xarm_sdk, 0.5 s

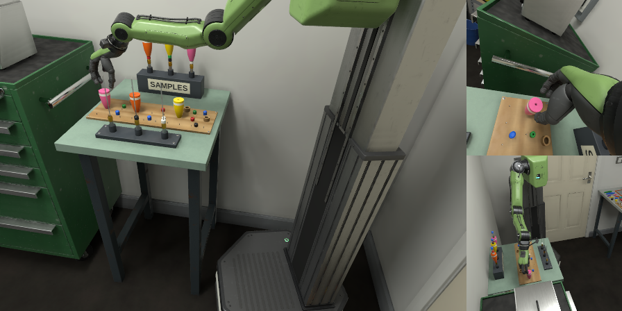R 640 -375 97, 4 6 -100, 79 -61 0, 45, tips 14 17 124, 24 77 125, 6 77 125, -10 40 66. Base. Camera 360 676 548, -14 -80 -59, -99 13 7
arm.set_servo_cartesian([639.8, -374.9, 96.6, -179.8, -3.9, 52.3])
arm.set_gripper_position(398)
arm.move_thumb(14.5, 16.7, 124.1)
arm.move_index(23.8, 76.9, 125.5)
arm.move_middle(6.1, 76.5, 124.8)
arm.move_ring(-10.0, 40.4, 65.7)
base.move(0.0, 0.0, 0.0)

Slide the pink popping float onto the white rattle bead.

arm.set_servo_cartesian([644.0, -371.2, 63.4, -179.7, -3.8, 54.6])
arm.set_gripper_position(294)
arm.move_thumb(15.5, 22.7, 124.1)
arm.move_index(23.8, 71.9, 125.5)
arm.move_middle(6.1, 71.8, 124.8)
arm.move_ring(-10.0, 40.2, 65.2)
